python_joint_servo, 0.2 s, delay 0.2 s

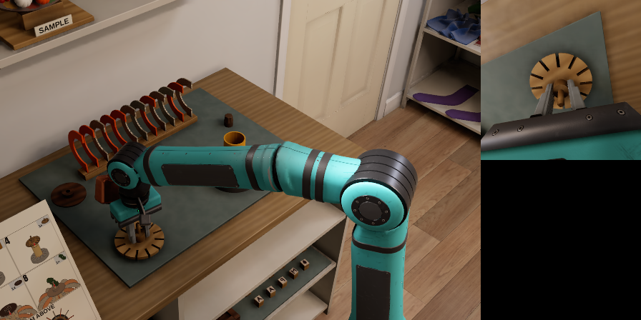R joints -30 3 107 0 70 30, 589 304 40, 0 0 -100, 0 100 0, 27. Base. Camera -365 741 1176, 60 -46 -65, -59 -81 3
arm.servo_j([-0.523, 0.052, 1.868, 0.000, 1.221, 0.523])
arm.gripper.move(0.027)
base.move(0.000, 0.000, 0.000)

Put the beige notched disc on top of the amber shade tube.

arm.servo_j([-0.469, 0.023, 1.826, 0.000, 1.295, 0.439])
arm.gripper.move(0.000)
